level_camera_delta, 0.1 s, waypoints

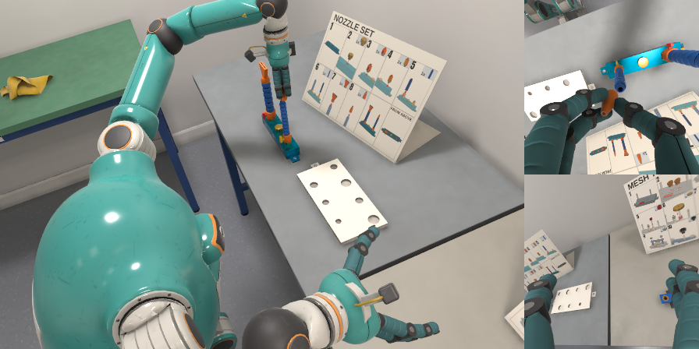R 113 557 298, 69 50 53, 34 42 -84, 126, tips 0 -75 146, 12 74 147, -12 74 147. L -36 658 927, 1 100 -5, -2 5 100, 1, tips 0 10 144, 12 -11 146, -12 -6 145. Base. Camera 885, -10 72 69, 99 14 0

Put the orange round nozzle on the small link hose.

R500500501500500500500 L494512515489500498499t500472483i500528484m500520489 B500500500
